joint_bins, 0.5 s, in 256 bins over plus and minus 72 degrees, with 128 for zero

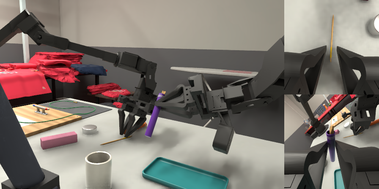R joints 41 16 118 101 57 83, 293 -42 135, -17 95 -26, 82 -2 -57, 14. L joints 47 49 56 10 97 24, 360 93 19, -38 15 -91, 38 92 -1, 22. Camera -141 -219 256, 87 45 -20, 47 -88 3

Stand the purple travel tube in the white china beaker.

128 128 128 128 128 128 37 127 129 128 127 127 127 1
